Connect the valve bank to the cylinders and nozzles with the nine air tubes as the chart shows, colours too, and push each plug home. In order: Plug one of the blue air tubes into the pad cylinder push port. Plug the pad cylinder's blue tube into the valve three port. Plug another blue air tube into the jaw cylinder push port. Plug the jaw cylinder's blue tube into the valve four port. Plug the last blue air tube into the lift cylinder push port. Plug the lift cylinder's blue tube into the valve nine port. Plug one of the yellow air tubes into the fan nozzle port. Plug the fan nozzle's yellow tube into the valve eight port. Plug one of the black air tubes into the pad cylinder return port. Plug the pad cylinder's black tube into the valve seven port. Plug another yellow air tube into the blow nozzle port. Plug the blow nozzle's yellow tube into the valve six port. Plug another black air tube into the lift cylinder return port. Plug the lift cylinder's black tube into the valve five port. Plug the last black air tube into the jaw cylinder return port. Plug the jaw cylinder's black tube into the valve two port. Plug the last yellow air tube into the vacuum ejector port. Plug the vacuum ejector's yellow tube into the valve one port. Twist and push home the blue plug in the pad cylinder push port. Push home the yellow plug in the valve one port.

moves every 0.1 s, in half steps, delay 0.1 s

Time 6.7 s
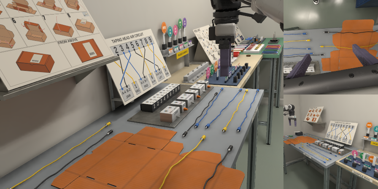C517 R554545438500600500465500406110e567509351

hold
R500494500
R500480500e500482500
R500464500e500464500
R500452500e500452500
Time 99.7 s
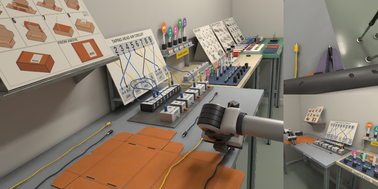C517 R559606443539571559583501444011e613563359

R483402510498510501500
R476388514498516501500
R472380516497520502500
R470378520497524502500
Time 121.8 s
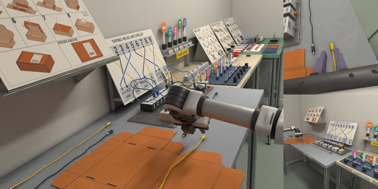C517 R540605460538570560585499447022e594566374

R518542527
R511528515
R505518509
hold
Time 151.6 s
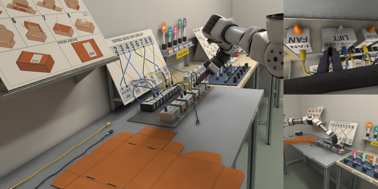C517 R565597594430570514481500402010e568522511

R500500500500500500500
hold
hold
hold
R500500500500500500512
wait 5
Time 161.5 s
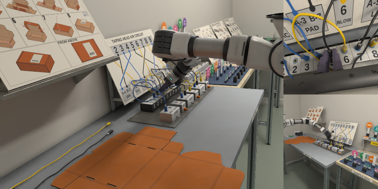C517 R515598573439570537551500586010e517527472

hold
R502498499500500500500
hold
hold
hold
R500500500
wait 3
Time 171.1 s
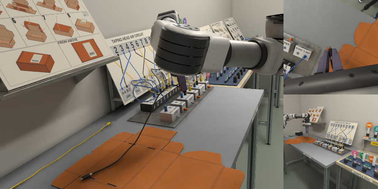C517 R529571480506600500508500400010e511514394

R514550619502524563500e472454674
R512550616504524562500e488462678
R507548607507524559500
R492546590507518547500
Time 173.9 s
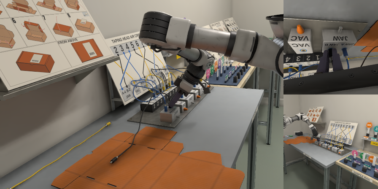C517 R521598518441580511482500402010e508513444

hold
hold
hold
R500500500
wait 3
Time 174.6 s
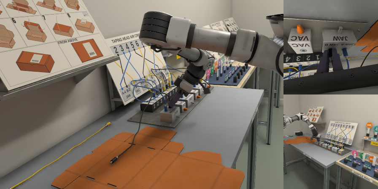C517 R521598518441580511482500402010e508513444

R500500500500500500512
hold
hold
hold
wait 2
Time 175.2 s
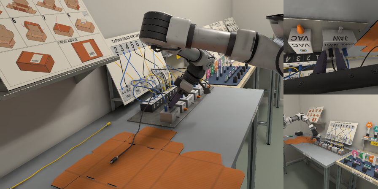C517 R521598518441580511482500402022e508513444

R502496499
R508486498
R517470497
R532446495498500497500
R543426491499500494500e502482483
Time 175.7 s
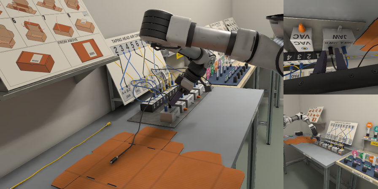C517 R523594518441580511482500402022e509509444

R544408484499498491500e497492471
R535406473498494489500e499482463
R506414455497484490500e502468448
R475430434498474492500
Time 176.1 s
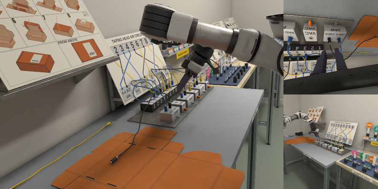C517 R531575514446584509484501401022e509505436

R440452413500464496500
R418472400499458498500
R409494396499456498500
R409512396499456498500
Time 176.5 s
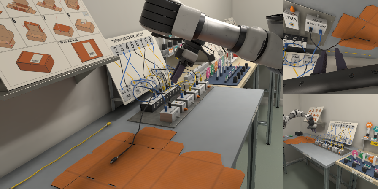C517 R516567493449586493514500401022e510502414

R409530396500456500500e511522403
R410540397500456500500e512528414
R410546397500456500500e515528422
R411548399500456500500e516528428
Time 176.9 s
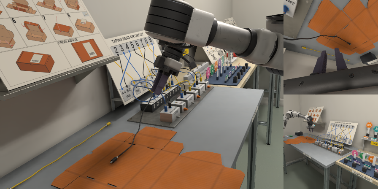C517 R499573474453586479541500409022e513507395

R413548398500456500500
R415548402500458500500
R419550409500464500500
R428552420502472499500
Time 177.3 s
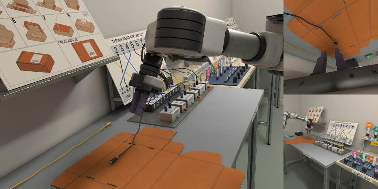C517 R481583453462586466567500425022e516512384

R442550432500484500500
R455546447500492500500
R470534464
R482522481
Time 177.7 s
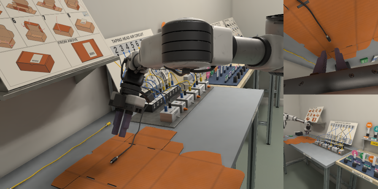C517 R469594439467586462575500433022e518517379

R491510493
hold
R500500500
hold
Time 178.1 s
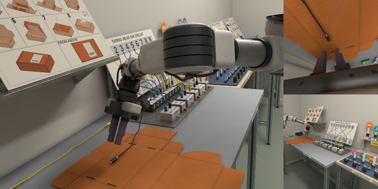C517 R468595438466586462574500433022e518518378

R500504500498498504500
R497522499489490509500
R494542501480482514500e467528550
R491560501474476520500e457542569
R493566500473476521500e458548575
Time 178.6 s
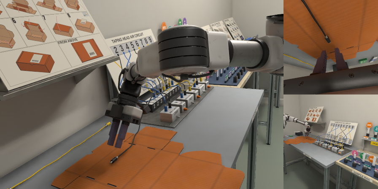C517 R467601438464580452580500440022e512523387

R497550499480484514500e473536553
R500530500491492505478e487522526
Re497508506
hold
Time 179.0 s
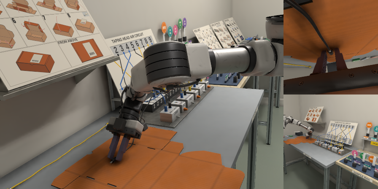C517 R466610438463570439586500448022e509528394

hold
hold
hold
hold
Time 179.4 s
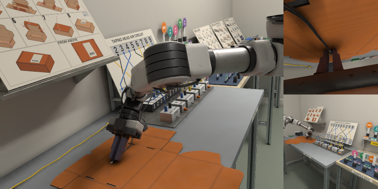C517 R466610437463570439586500449011e509528394

hold
R498496501
R501484502
R517464506506498499500e507456496
R538452513510494497500e510442497
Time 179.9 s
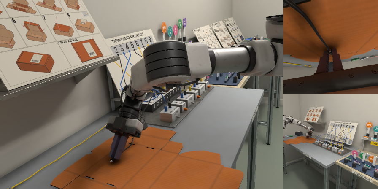C517 R468606438464571440586500449011e509524394

R567448523514488492500
R593454532519484489500e514458487
R611456539523480489500e515456489
R618458542525478488500e514466487
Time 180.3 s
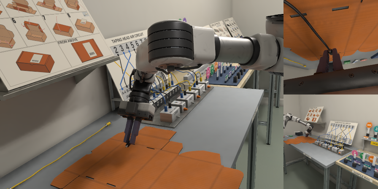C517 R485596444474581447591502458011e512514392

R609458552529478486500
R588454564534476487500
R559444581540476486500
R533436596546478487500
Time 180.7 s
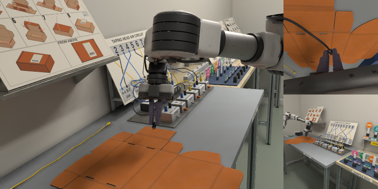C517 R504585460491594468597501475011e514512389

R512432609549478488500
R500430616552478490500
R496428620554476494500
R496432623555476495500
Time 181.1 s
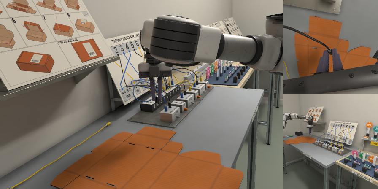C517 R505570483499600503600502493011e513515390

R497442629558476496500
R496456636560476500500
R497474641560476504500e480550530
R498488643559476505500
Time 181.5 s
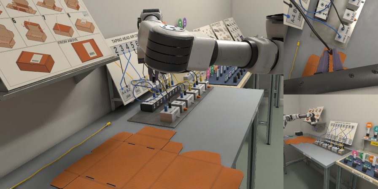C517 R504563508496593537600501508011e509521396

R496502636555478507500
R497514625551480507500
R499536600541484506500
R497556574528488504500
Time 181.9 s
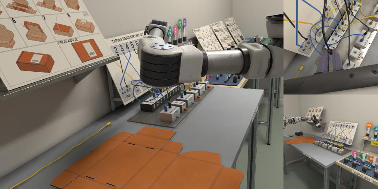C517 R504566533485575564598500522011e505532404

R496570544515494503500
R495574524506498503500
R497560511
R499540505
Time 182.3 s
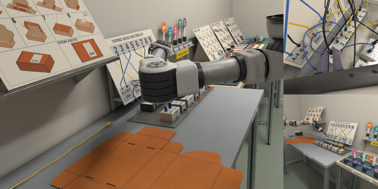C517 R504580539482570569597501524011e505542408

R499520503
hold
hold
hold
